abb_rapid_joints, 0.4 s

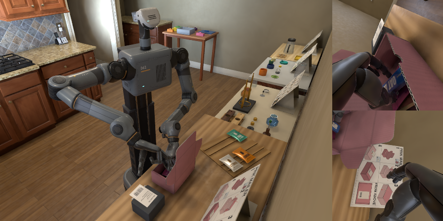R joints 32 93 -49 121 64 -21 -29, 600 -309 299, 60 -22 -77, 35 94 0, 96, tips 17 -13 122, 29 106 123, 6 107 125, -13 40 67. L joints 13 14 -64 93 -15 -46 6, 465 -100 64, 46 13 -88, -42 91 -8, 18, tips 17 -24 124, 26 -73 126, 6 -45 64, -14 -43 57. Torso joints 785. Base. Camera 1124 -607 971, -69 48 -54, 58 82 -2
T_ROB_R: MoveAbsJ [32.5,93.1,-49.3,121.1,64.0,-21.2,-29.0], vmax, fine, tool0;
T_ROB_R: g_MoveTo 96.0;
T_ROB_R: Set_thumb [16.9,-12.9,121.9];
T_ROB_R: Set_index [29.1,106.0,123.5];
T_ROB_R: Set_middle [5.6,107.0,124.6];
T_ROB_R: Set_ring [-13.1,40.1,66.6];
T_ROB_L: MoveAbsJ [13.1,13.8,-63.8,93.4,-14.7,-46.3,6.4], vmax, fine, tool0;
T_ROB_L: g_MoveTo 18.0;
T_ROB_L: Set_thumb [16.8,-24.2,123.7];
T_ROB_L: Set_index [25.9,-72.8,125.6];
T_ROB_L: Set_middle [5.6,-44.7,64.1];
T_ROB_L: Set_ring [-13.5,-42.7,57.5];
Set_torso [785.2];
Set_base [0.0,0.0,0.0];

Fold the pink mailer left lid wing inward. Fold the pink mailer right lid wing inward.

T_ROB_R: MoveAbsJ [32.5,93.1,-49.3,121.0,64.0,-21.1,-29.0], vmax, fine, tool0;
T_ROB_R: Set_thumb [16.8,-12.7,121.9];
T_ROB_R: Set_index [29.1,105.9,123.5];
T_ROB_R: Set_ring [-13.0,40.1,66.4];
T_ROB_L: MoveAbsJ [14.1,14.7,-63.3,99.0,-12.0,-51.3,4.4], vmax, fine, tool0;
T_ROB_L: g_MoveTo 31.2;
T_ROB_L: Set_thumb [16.8,-14.7,123.6];
T_ROB_L: Set_index [26.9,-80.3,125.5];
T_ROB_L: Set_middle [5.6,-44.7,70.1];
T_ROB_L: Set_ring [-13.5,-41.7,62.5];
Set_base [0.0,0.1,0.0];
